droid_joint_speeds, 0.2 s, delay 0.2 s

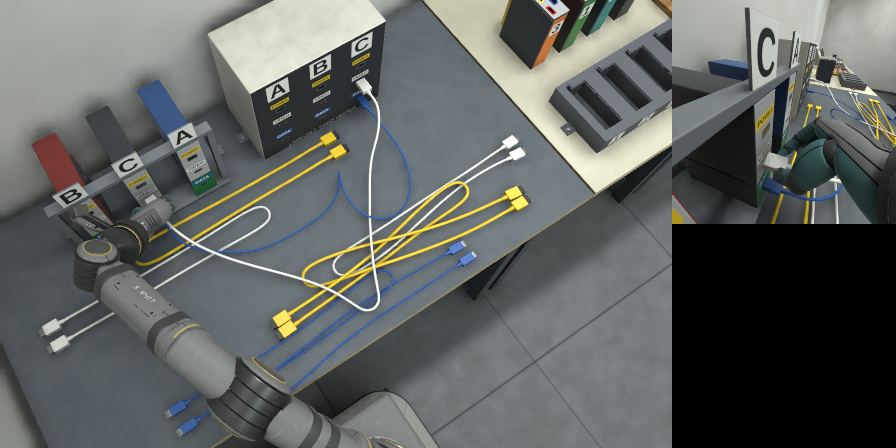R joints -30 46 -16 59 -41 66 141, 660 81 102, 62 -3 -79, -5 -100 0, 4, tips 6 30 102, 12 55 105, 6 38 53. Torso joints 443. Base. Camera 93 60 1127, 32 -21 -92, -55 -83 0

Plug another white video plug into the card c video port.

[-0.04, -0.11, -0.02, 0.18, -0.03, -0.05, 0.05, 1.00, 0.000, 0.000, 0.000, 0.000, 0.000, 0.000, 0.000, 0.000, 0.000, 0.000, 0.000, 0.000, 0.00]
